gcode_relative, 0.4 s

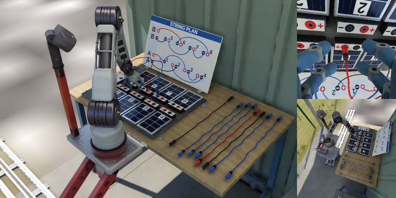R 687 310 156, 44 17 -88, -20 98 9, 43, tips 18 -29 147, 18 30 147, -18 23 147, -18 -23 146. Camera -415 -1007 1267, 55 60 -58, 71 -70 -6

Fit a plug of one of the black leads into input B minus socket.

G91 G1 X-74.1 Y-56.6 Z33.4 A3.3 B13.1 C5.1 S43.1
